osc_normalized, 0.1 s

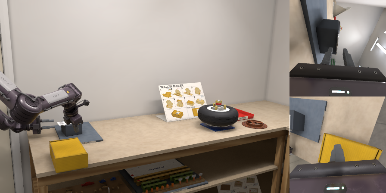R 511 -10 164, 25 40 -88, 32 -89 -32, 0. L 444 388 87, 98 -21 1, -1 0 100, 30. Base. Camera 194 -1441 664, 44 87 -22, 89 -45 1

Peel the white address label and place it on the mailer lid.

[0.004, -0.001, -0.002, 0.000, 0.000, 0.000, 1.00, 0.065, -0.014, -0.006, 0.000, 0.000, 0.000, 0.45, 0.000, 0.000, 0.000]
